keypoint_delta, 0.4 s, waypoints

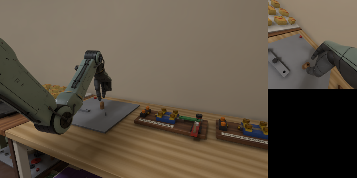R -189 273 910, 0 100 0, 21 0 98, 21, tips 20 28 149, 20 84 150, 8 53 90, -13 48 80. Base. Camera 362, 0 24 97, 100 0 0

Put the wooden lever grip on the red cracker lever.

R500540500500500506498499497t500500500i499501500m500500500r500500500 B500500500
